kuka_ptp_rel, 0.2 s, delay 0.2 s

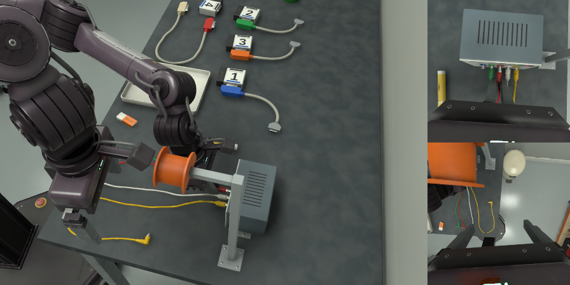R joints 132 29 -126 89 -77 35 143, 531 -194 288, 0 0 -100, 0 -100 0, 110. L joints 66 -4 -58 35 -58 -45 -89, 683 -24 49, 36 -6 -93, -18 -98 0, 10. Torso joints 779. Camera 728 -430 787, -6 58 -81, 100 9 -1

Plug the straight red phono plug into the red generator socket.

R: PTP_REL {A1 -0.20, A2 -0.24, A3 -0.13, A4 -0.48, A5 0.05, A6 0.11, A7 -0.24}
L: PTP_REL {A1 0.92, A2 -1.36, A3 0.26, A4 -3.23, A5 1.08, A6 0.80, A7 -1.84}
L: GRIP(0.0)
